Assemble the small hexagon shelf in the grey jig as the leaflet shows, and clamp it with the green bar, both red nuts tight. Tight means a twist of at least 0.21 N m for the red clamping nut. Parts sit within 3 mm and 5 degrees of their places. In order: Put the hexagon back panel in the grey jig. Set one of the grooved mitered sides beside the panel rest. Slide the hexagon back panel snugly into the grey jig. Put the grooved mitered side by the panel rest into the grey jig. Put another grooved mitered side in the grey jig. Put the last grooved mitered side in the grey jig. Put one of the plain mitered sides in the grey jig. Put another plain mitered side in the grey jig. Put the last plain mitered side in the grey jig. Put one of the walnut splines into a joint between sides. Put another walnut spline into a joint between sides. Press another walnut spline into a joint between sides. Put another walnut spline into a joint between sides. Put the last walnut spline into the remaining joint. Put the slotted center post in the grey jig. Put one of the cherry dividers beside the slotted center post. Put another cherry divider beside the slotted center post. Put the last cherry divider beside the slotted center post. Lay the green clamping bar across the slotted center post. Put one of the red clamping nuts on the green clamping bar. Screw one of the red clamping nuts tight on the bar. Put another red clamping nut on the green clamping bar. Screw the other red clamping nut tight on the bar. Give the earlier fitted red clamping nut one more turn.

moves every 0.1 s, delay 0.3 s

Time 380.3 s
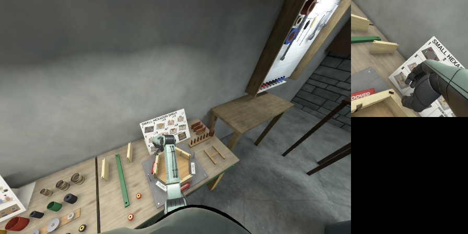C542 R464703386506599509428498570034t520530648i531583650m508583650r487549580e501662281 E528542

R446501500507475497500
R446502501508475498500
R447505501508475499500
R447506501508474499500
R449506501508475500500
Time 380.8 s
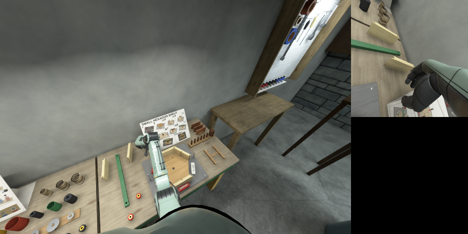C542 R437703387508597524405500532034t520530648i531583650m508583650r487549580e492658288 E528542

R454506501507478501500
R465506501505483501500
R479505500504490501500t500505499i499497499m500497499r500500499
R491503500502495502500t500500501i500498500m500499500r500499500
R498501500t500503500i500498500m500498500
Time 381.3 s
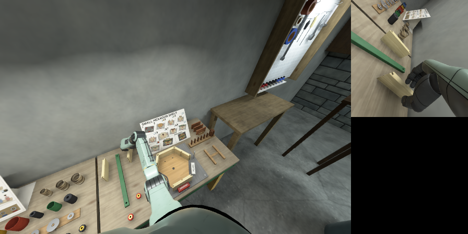C542 R409706388496592538401501487034t520530648i531583650m508583650r487549580e481650298 E528542

Rt501510498i499495499m500495499r500500498
R501501500500500500500t500501500i499500500m500499500r500501500
R500501500i500501500r500500501
Rt499494501
hold
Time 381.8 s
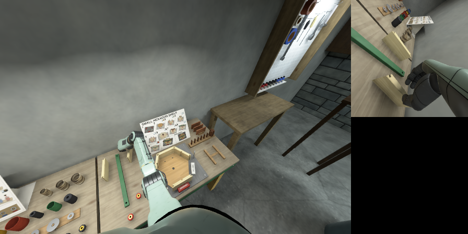C542 R404707388491591540402500480022t520537647i530578649m508578649r487549578e478647300 E528542

hold
R500508501
R500516501t500501500m500499500
R500517500t500505500i500496500m500495500
R500514500t500508500i500493500m500492500
R500508500t500511500i500490500m500490500
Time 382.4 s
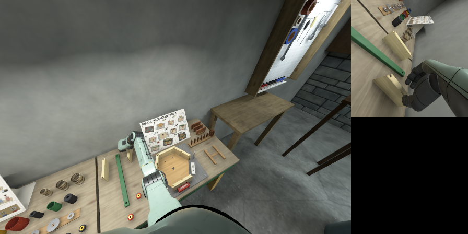C542 R404709389492591540402500480030t519532648i531581650m508580650r487548580e477646301 E528542

Rt500503500i500494500m500495500
Rt500498500i500496500m501500500
Rt501505498i500499499m500497498r500500499
Rt502517495i499495498m500493497r500500497
Rt503527491i498490496m499488495r500500496
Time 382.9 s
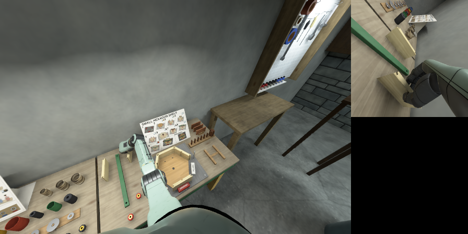C542 R404715389492591540402500480015t519539649i531573650m508573650r487548580e477645302 E528542

Rt503527490i498488496m499487494r500500496
R501497499m499486494r500500496
R502493499i498487496r500500497
R507483497t502525491r500500497
R514474494500501499500r500501497
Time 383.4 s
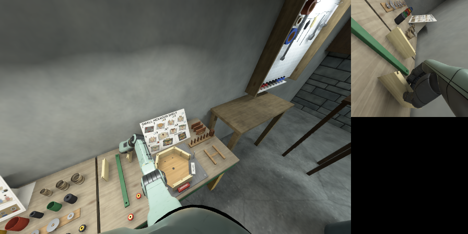C542 R404715389492591540402500480012t520541648i531572649m509572650r487548576e477645302 E528542

R522470491
R528469488500501500500r500501497
R532469487500502500500
R537468485499502500500r500501497
R541468484499502500500
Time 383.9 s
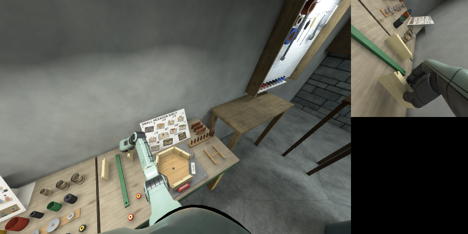C542 R412703386492591540402500481012t520541648i531572650m509572650r487549571e483653294 E528542

R545472483499502500500
R547479481499503499500r500502499
R549488481
R549496482499502499500
R549499483499503500500
